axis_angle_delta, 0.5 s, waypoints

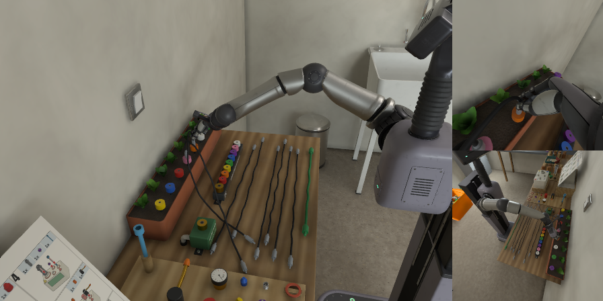R 725 -205 155, 58 18 -79, 31 -95 1, 0, tips 14 32 106, 21 43 106, 5 44 106, -8 35 51. Base. Camera 325 809 808, 22 -80 -56, -97 -24 -5

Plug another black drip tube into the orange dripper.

position: -0.2 0.1 0.3; rotation: -0.15 0.99 -0.05 0.5; gripper: 1.0; thumb: -0.1 -0.6 -0.1; index: 0.0 1.2 0.1; middle: 0.0 1.0 0.0; ring: 0.0 -0.1 0.4
base: 0.0 0.0 0.0
